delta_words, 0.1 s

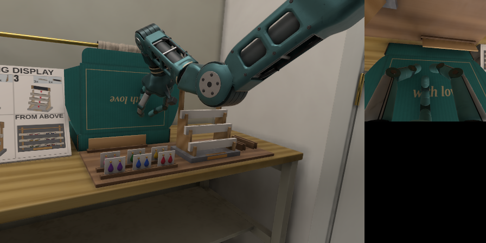R -114 120 778, -37 83 41, -93 -31 -22, 22, tips 0 -20 153, 17 10 153, -17 10 152. Base. Camera 254, 1 19 98, 100 -6 0

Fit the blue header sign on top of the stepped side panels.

R left 22 down 20 near 12 cw 9 tipleft 5 open 1i500500500m500500500 B500500500
